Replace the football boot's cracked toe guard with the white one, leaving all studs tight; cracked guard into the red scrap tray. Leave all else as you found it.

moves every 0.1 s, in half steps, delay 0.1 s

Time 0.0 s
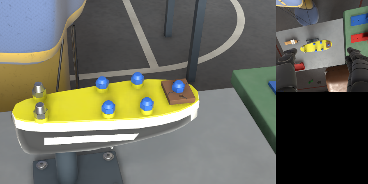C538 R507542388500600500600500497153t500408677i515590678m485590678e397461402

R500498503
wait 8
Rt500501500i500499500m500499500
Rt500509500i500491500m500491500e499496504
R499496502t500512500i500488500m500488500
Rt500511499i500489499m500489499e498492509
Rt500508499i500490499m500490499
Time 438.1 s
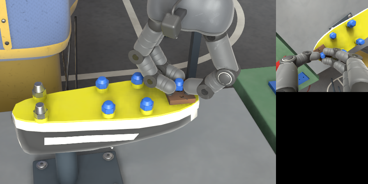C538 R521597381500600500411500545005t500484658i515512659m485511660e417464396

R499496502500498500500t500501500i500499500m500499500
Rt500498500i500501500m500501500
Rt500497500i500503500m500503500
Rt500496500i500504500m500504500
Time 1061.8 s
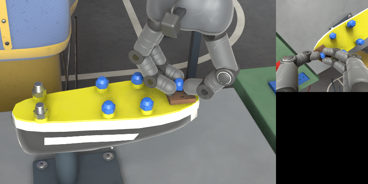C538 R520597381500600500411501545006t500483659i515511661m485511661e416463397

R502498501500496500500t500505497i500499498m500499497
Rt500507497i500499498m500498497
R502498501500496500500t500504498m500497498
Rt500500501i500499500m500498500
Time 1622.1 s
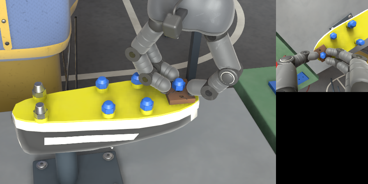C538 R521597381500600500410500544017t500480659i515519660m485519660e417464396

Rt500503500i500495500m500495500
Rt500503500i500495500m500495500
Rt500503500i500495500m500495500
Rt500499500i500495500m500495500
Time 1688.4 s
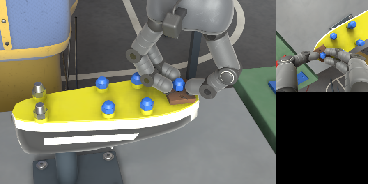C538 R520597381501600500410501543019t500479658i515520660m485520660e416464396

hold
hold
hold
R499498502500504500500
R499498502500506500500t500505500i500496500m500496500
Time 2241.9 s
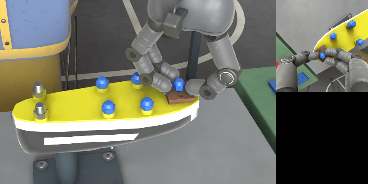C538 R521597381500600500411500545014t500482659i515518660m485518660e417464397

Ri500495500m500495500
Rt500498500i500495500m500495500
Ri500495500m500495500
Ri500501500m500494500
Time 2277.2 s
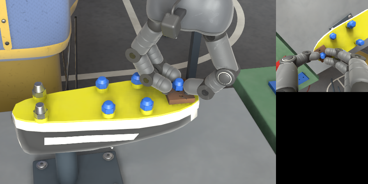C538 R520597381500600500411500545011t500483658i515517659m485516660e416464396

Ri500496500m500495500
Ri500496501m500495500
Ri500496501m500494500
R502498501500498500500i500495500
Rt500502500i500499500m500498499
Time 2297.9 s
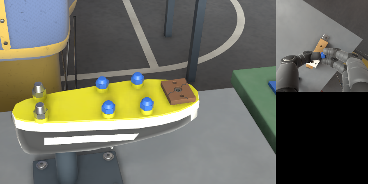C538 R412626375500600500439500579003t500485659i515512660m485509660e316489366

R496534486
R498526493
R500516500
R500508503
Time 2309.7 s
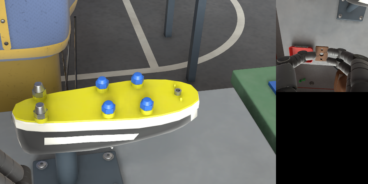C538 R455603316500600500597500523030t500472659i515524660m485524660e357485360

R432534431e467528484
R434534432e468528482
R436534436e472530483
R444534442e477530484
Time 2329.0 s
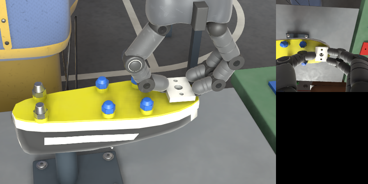C538 R520597381500600499598500520030t500472659i515524660m485524661e413480377

R500500503
R500502503
R500504503
Rt500505499i500495498m500495498
R499500502t500502499i500498499m500498499
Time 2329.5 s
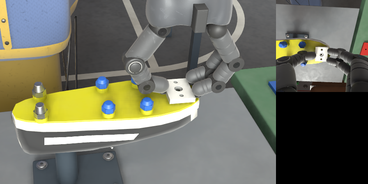C538 R520598381500600500598500520030t500472659i515524660m485524660e414480377

Rt500499500i500501500m500501500
Rt500498499i500503500m500503500
Rt500496499i500504500m500504500
Rt500495500i500506500m500506500
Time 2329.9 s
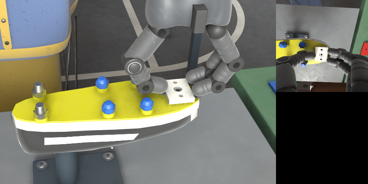C538 R520598381500600500598500520034t500469658i515526660m485526660e414481377

Rt500496500i500507500m500507500
Ri500505500m500505500
R500494503
R499476502500498500500e494486511
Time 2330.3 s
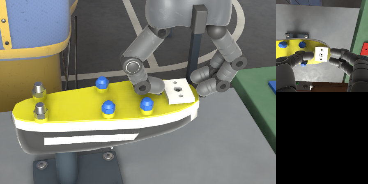C538 R520598381500600499598500519044t500466658i515532660m485532660e414481377

R489454501500494500500e482472516
R457446499500478500500e453462511
R427452496500462500500t500502500i500496500m500495500e426458503
R404470492500450500500t500510500i500488500m500488500e408460496
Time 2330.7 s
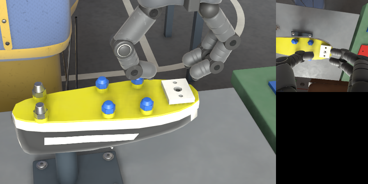C538 R512589381500600499594500534044t500466658i515532660m485532660e404472379

R395486491502444501500e404466495
R392496491502442501500t500505500i500495500m500494500e401472496
R393496494502442501500t500501500i500497499m500497499e402474498
R391498495500442503500t500501500i500498500e402476501
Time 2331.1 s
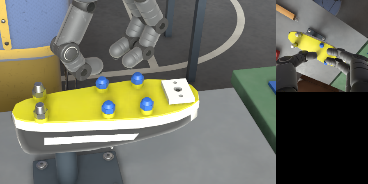C538 R492587379501600500575500566026t500474659i515522660m485522660e388467379

R393496494499442502500t500502500m500499500e403478507
R394498492500442503500t500499500i500499500e402478511
R394498492500442503500t500502499i500498499m500498499e403482512
R394496492500442503500t500503500i500500499m500499500e404486515
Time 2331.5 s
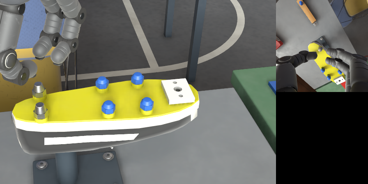C538 R469587377501600499541500591024t500475659i515521660m485521660e366462381

R394496492502442501500t500503499i500498499m500498499e401488518
R395500493500444503500t500504498i500497499m500497499e404492521
R400508494499446502500t500501501i500501501m500501501e409498517
R413536494499452502500t500500501m500502501e428512501
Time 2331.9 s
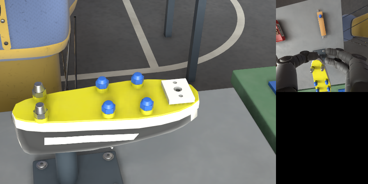C538 R446588375501600500500500600017t500479657i515518659m485518659e345459385

R424562496500458503500m500502501e448524485
R433580495500462503500e460534473
R434582496499462502500e460538470
R433582498499464502500e460540470
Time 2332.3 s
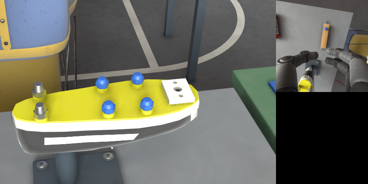C538 R428604374500600500465500594020t500478659i515520660m485520660e330465381

R433580498500464500500e461544469
R437578496500466500500e465546470
R446574498499470502500e468544469
R463560499499480502500
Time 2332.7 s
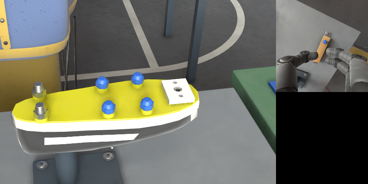C538 R415619373501600500445500584020t500478659i515520660m485520660e323472377

R479540501499488502500e479544468
R493518502e480542471
R499506502e482534478
hold
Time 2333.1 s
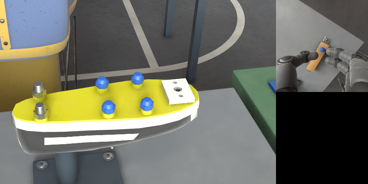C538 R411627373500600500439500579020t500478659i515521660m485520660e320481371

R502498501500500500500
hold
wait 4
R503498502
hold
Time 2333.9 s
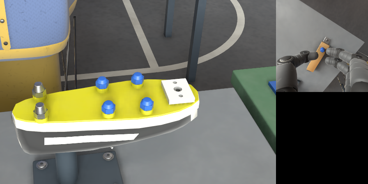C538 R411627372500600500439500579020t500478659i515521660m485520660e319483370

hold
hold
R500516500500502500500
R498532496500506500500
R498534496
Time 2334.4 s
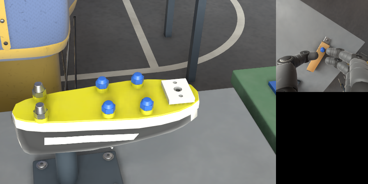C538 R411628372500600500439500579020t500478659i515521660m485520660e319484369

R501524498
R502512504
hold
hold
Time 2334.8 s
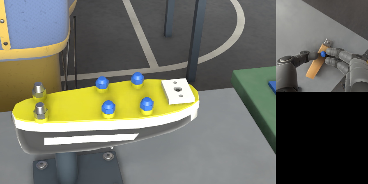C538 R410634371500600500441500581020t500478659i515521660m485520660e320488365

Rt500505500i500496500m500496500
Ri500495500m500495500
Rt500505500i500495500m500495500
Rt500504500i500495500m500495500
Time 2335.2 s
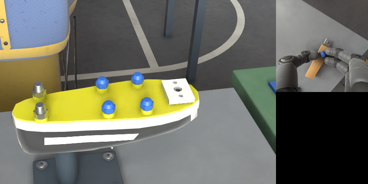C538 R410634372500600500441500581014t500482659i515518660m485518660e320488365

Ri500495500m500495500
Rt500503500i500495500m500495500
Rt500503500i500495500m500495500
Rt500504500i500495500m500495500
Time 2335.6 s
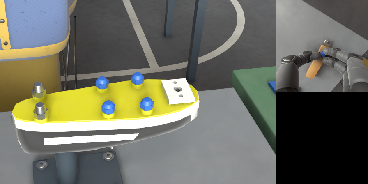C538 R410634372500600500441500581004t500486659i515512660m485512660e320488365

Rt500500499i500499499m500499499
Rt500502498i500498498m500498498
Rt500503497i500497497m500497497
hold
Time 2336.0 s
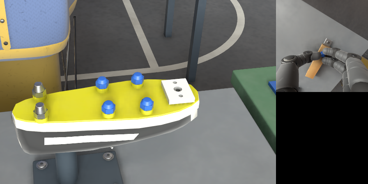C538 R410634372500600500441500581002t500486659i515511661m485511661e320488365

Rt500504498i500496498m500496498
R502500501
R502502501
hold
R502500501i500495498m500495498
R502496501
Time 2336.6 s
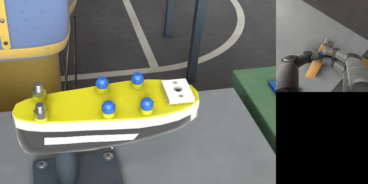C538 R410634372500600500441500581002t500486658i515511660m485511660e320488365

R502490501
R502486501t500505498m500495497
R503484502e495488509
R503482502
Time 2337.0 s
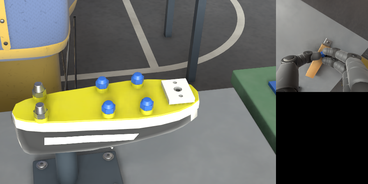C538 R410633372500600500441500581002t500486659i515511661m485511661e319487366

R500482503
R500488503
R502494501
hold
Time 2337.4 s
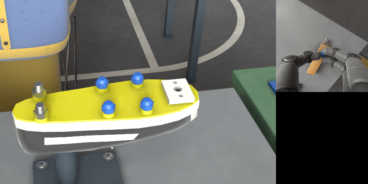C538 R410630372500600500441500581002t500486659i515511661m485511661e319485368

hold
hold
R508474503499496502500
R518450504499488502500
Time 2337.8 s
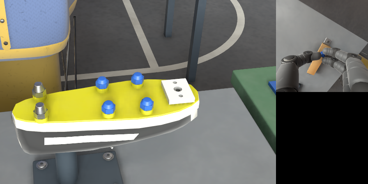C538 R411630372500600500441500581002t500486659i515511661m485511661e319485368

R538428507500474500500e509458530
R555416508500462500500e524450534
R565410508500454500500e534448535
R571408508500450500500e535450533
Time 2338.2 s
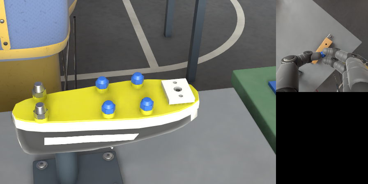C538 R419614372500600499425500566002t500486659i515511661m485511661e325473376

R569408509500450500500e537452534
R568412508500450500500e539454534
R575418509500444500500e549456531
R587428510500438500500e563462527
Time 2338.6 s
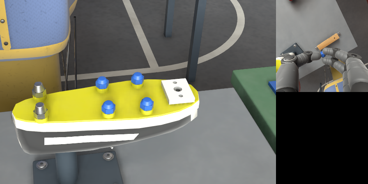C538 R432598373500600499408500539002t500486659i515511661m485511661e332464382

R599452510502430501500e580470518
R609472510502422501500e595478509
R612488510501418498500e600486506
R612496513500418497500e603490508
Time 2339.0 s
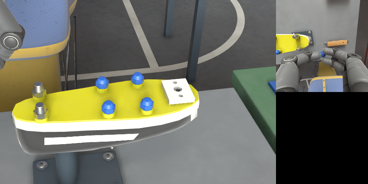C538 R452587375499600500401499488002t500486659i515511661m485511661e350457387

R612500513500418497500e605492512
R611500512498418499500
R611500512498418499500
R612502513501416498500
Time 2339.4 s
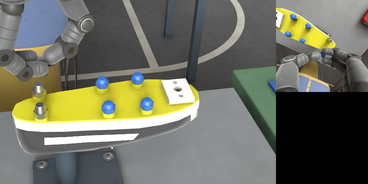C538 R476586377499600500425499434002t500486659i515511661m485511661e373454390

R611502512501418498500i500494496e603500534
R614502511500418497500
R610500513500420497500
R599500510500426497500i500495497
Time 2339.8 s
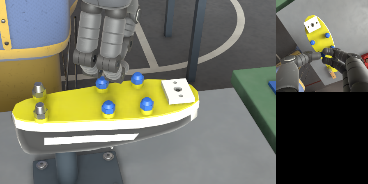C538 R502587379499600500484500401002t500486659i515511661m485511661e402454400

R576500507500442497500
R552498505498462499500e544512509
R526498503498480499500
Ri500496498m500496498
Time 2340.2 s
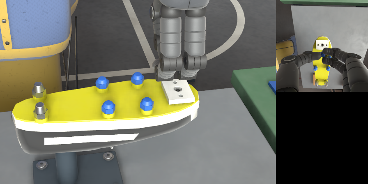C538 R517587380499600500520500402002t500486659i515511661m485511661e412455405

R499498502t500504498
R499496502500500497500
hold
hold
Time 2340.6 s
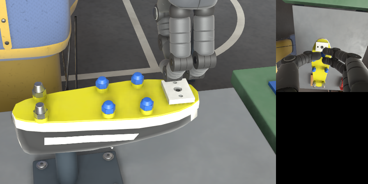C538 R518587380500600500523500403002t500486659i515511661m485511661e413456404

hold
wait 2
R498498503
hold
hold
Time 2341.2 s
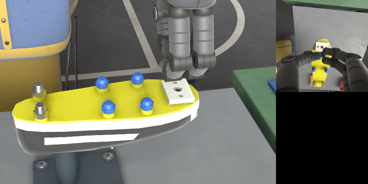C538 R517587380500600500523500403002t500486659i515511661m485511661e412456404

hold
R505514507
R510530510
R510536510e518528474
R508530506e514528473
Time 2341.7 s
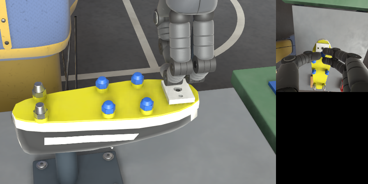C538 R518590381500600500523500403002t500486659i515511661m485511661e414457403

R503522502500500500500
R500514503500506500500
R499506504500530500500e499524466
R499504504500560500500
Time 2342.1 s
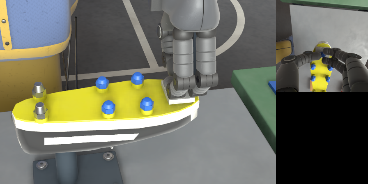C538 R520595382501600500519500402002t500487658i515511661m485510661e415462397

R500504503500584500500t500504498m500495498
R500504503500598500500i500494497
R500504503500590500500
R500504503502570501500t500505498
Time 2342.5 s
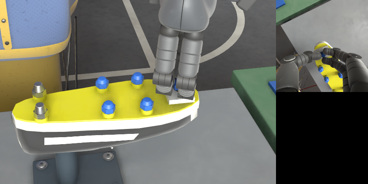C538 R520595382501600499459500409002t500486658i515511661m485510660e414469388

R499502504502540501500
R499500504
R498498503
R498496503
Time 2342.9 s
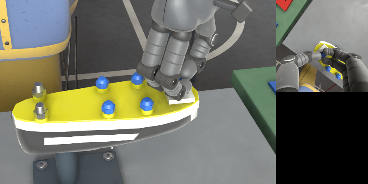C538 R520595382500600500438500421002t500486658i515511661m485510661e414471386

hold
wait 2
R500500503499528502500
R500504503499560502500
R502504501498584499500
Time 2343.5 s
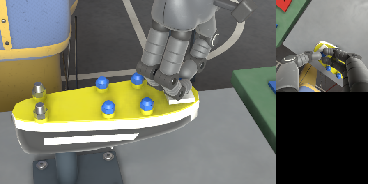C538 R520595382500600500433500426002t500487659i515511661m485510661e414471386

R502504501498600499500
R502504501500606500500
R500504500500604500500
R500504500500606500500e499540466
